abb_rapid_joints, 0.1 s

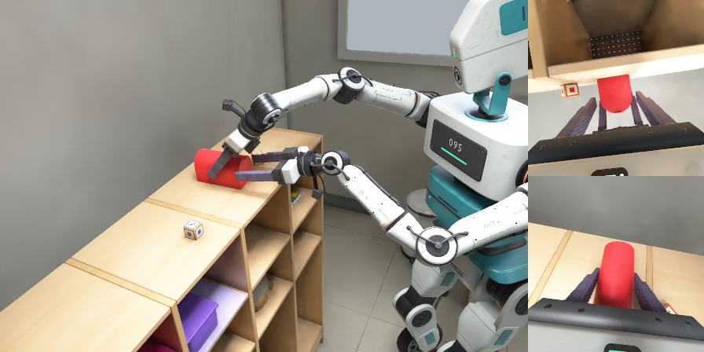R joints 116 8 -124 40 -89 78 71, 733 -264 42, 48 -43 -77, -67 -74 0, 74. L joints 67 -4 -53 76 25 -46 26, 662 -200 56, 72 -65 -22, 67 74 1, 93. Torso joints 367. Camera 869 799 639, -21 -83 -52, -96 29 -8
T_ROB_R: MoveAbsJ [115.9,7.8,-123.7,40.2,-88.9,77.6,71.0], vmax, fine, tool0;
T_ROB_R: g_MoveTo 73.6;
T_ROB_L: MoveAbsJ [67.2,-4.2,-52.7,76.1,24.7,-45.9,26.1], vmax, fine, tool0;
T_ROB_L: g_MoveTo 92.9;
Set_torso [366.9];

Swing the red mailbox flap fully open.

T_ROB_R: g_MoveTo 63.6;
T_ROB_L: MoveAbsJ [67.8,-5.6,-52.8,72.8,24.8,-44.0,25.5], vmax, fine, tool0;
